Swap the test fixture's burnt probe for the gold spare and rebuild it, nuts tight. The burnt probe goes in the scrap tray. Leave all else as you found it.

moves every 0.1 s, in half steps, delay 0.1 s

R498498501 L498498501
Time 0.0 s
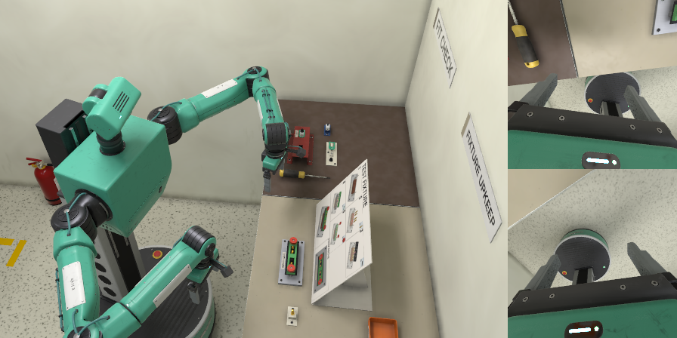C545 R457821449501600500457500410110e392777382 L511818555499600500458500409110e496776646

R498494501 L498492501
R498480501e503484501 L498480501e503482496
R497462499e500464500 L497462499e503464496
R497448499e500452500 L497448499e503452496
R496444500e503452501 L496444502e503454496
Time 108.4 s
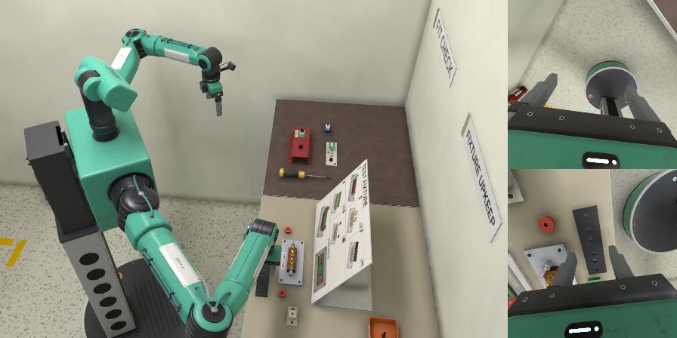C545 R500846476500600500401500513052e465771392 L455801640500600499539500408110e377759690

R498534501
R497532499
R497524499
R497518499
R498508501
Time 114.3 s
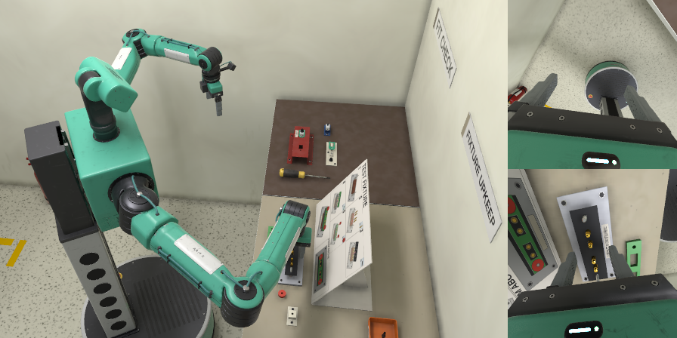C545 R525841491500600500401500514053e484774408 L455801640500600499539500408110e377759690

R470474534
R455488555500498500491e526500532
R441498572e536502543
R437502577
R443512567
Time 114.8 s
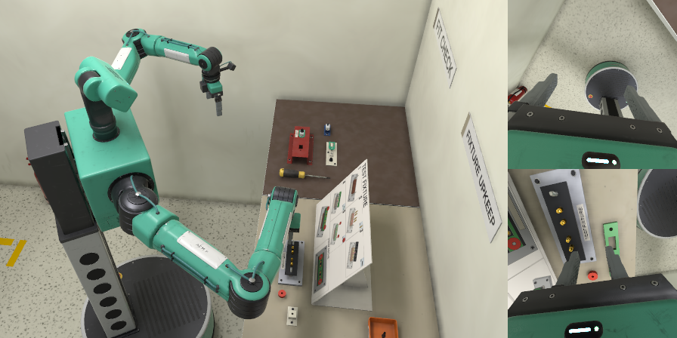C545 R513838506500600500401500513042e490774416 L455801640499600499539500408110e377760690

R459520548
R476532525
R489534510
R496524500
hold
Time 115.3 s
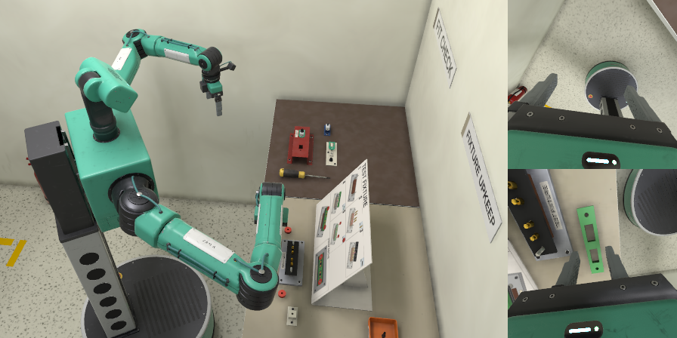C545 R508845513500600500401500513042e494778422 L455801640500600499539499408110e377760690

hold
hold
R500514500
R499528498
R497536499
R497532499
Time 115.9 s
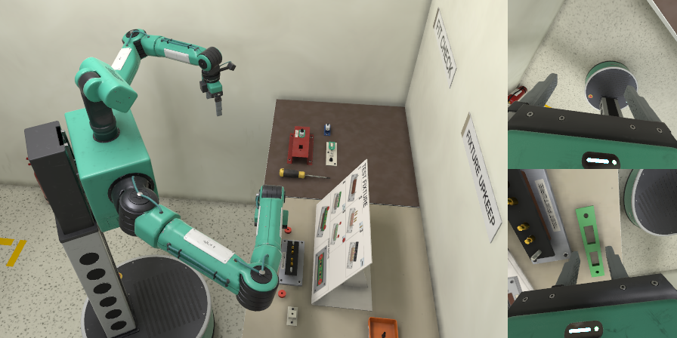C545 R508849513500600500401500513042e494780422 L455801640500600499539499408110e377760690

R497524499
R499516498
R500508500
hold
hold
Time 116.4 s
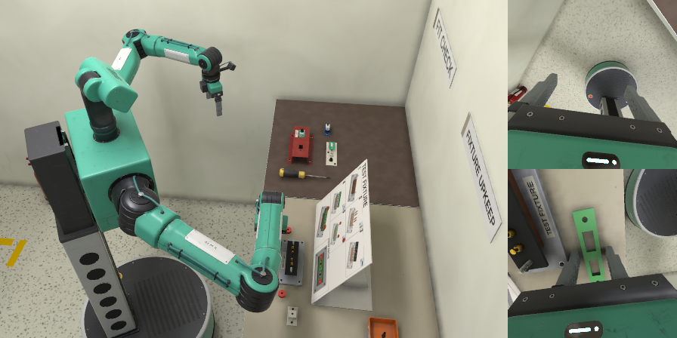C545 R508855513500600500401500513042e494782423 L455801640500600499539499408110e377760690

R497498499502500499474
hold
hold
hold
hold
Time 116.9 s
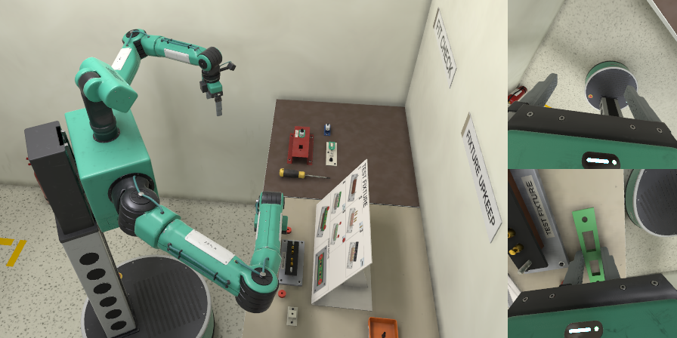C545 R508855513500600500401500513027e493782422 L455801640500600499539499408110e377760690

hold
R499480498
R499460498
R502440495
R507436488
R520444473e490468478
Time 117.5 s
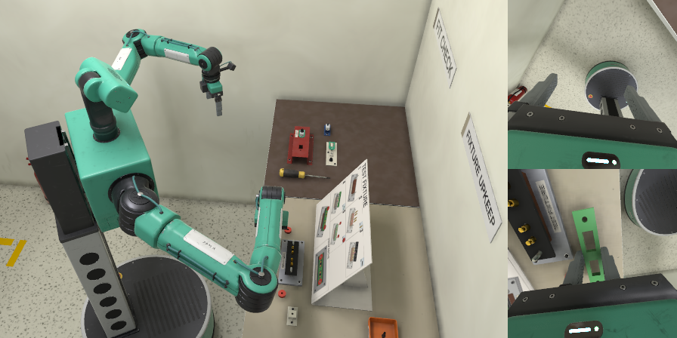C545 R509844512500600501401500513027e493778420 L455801640500600499539499408110e377760690

R536458454
R548472437
R553482430
R554488432
R545496441
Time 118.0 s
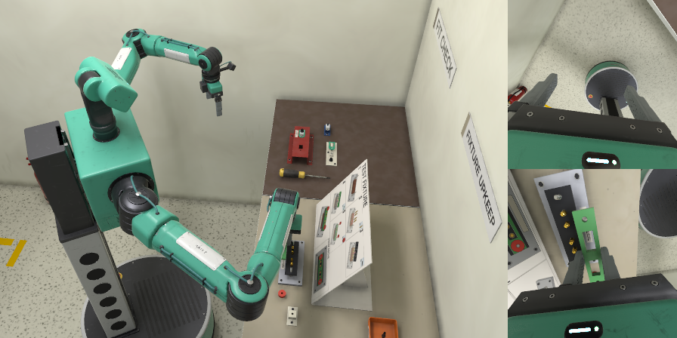C545 R521837497500600501401500513027e486773410 L455801640500600499539500408110e377759690

R529506459
R517512479
R505508491
R499502498
hold
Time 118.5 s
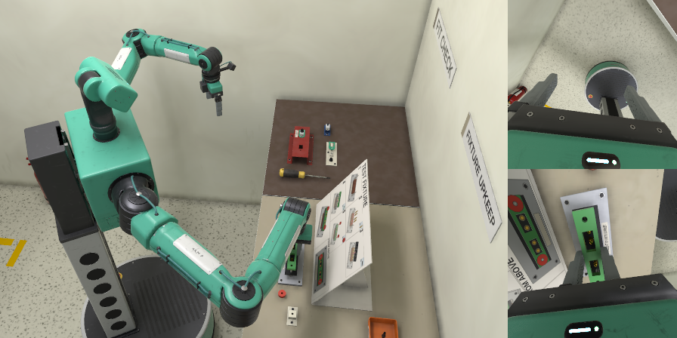C545 R525839491500600501401500513027e483773408 L455801640500600499539500408110e377759690

hold
R498500501
R498504501
R498508501
R498508501
R498508501
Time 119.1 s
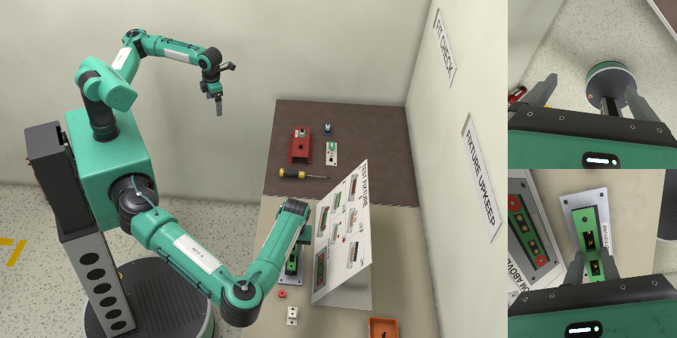C545 R525841491500600501401500513027e484774408 L455801640500600499539500408110e377759690

R497508499
R497508499
R499508498
R500508500
R498508501
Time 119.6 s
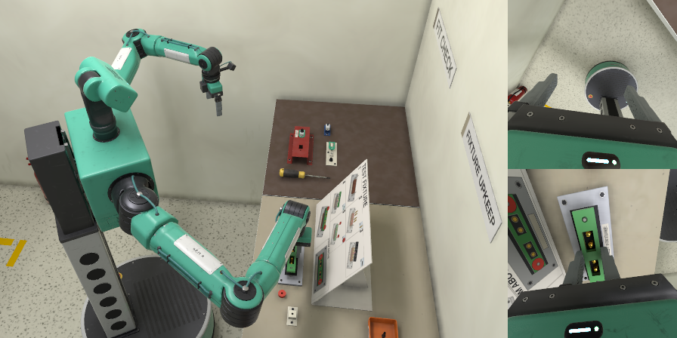C545 R525844491500600501401500513027e484774408 L455801640500600499539500408110e377759690

R497508499
R497508499
R497508499
R497508499
R499506498
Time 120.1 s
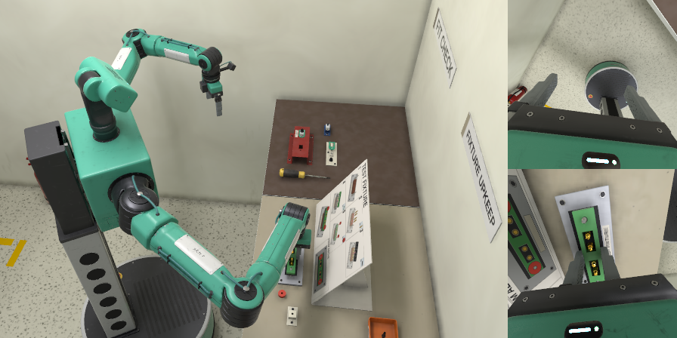C545 R525846491500600500401500513027e484775409 L455801640500600499539500408110e377759690

hold
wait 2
R500502500
R497500499500500500515
hold
R497498499
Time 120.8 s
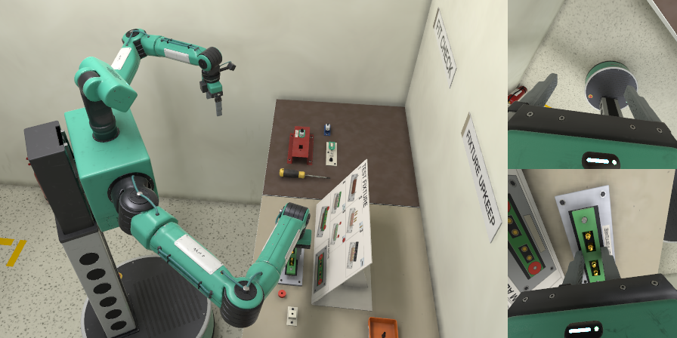C545 R525846491500600500401500513042e484775409 L455801640500600499539500408110e377759690

hold
R500492500
R500476500
R499460498
R494458487500494500500
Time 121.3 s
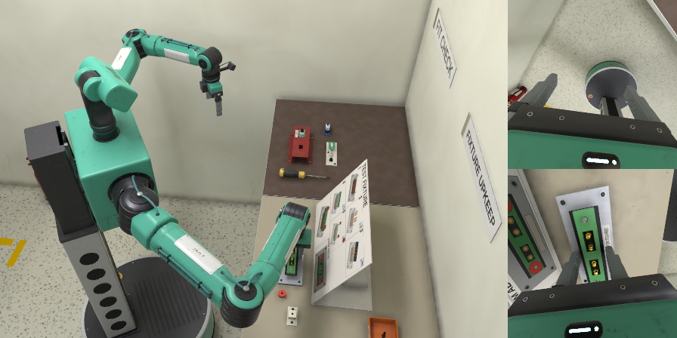C545 R525843491500600500401500513042e484774408 L455801640500600499539500408110e377759690

R488468470500484500500
R483482450500464500500e469482468
R479492437500442500500
R475498428500420500500
R475500423500406500500
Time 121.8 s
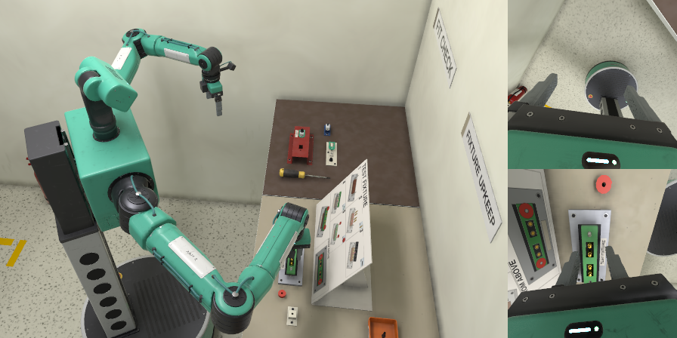C545 R522838480500600500402500481042e474770399 L455801640500600499539500408110e377759690

R475502423501400502500
R476508427501404502500
R480518439500420500500
R482530453500440500500
R490538474500462500500
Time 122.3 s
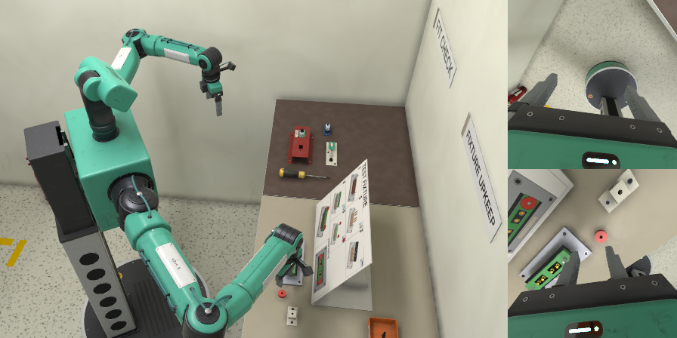C545 R516841462500600500445500417042e460768389 L455801640500600499539500408110e377759690

R495538489500480500500
R497524499500492500500
R498508501
hold
hold
